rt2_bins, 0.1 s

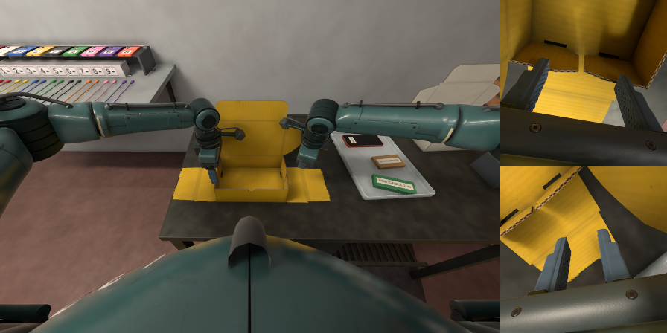R 505 -173 104, 27 -6 -96, 89 -36 27, 31. L 486 109 79, 0 0 -100, -100 2 0, 72. Base. Head 0 50. Camera 103 0 543, 65 0 -76, 0 -100 0

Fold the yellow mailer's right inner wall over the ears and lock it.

0 122 111 126 132 133 96 151 128 128 128 128 128 128 87 128 128 128 128 128
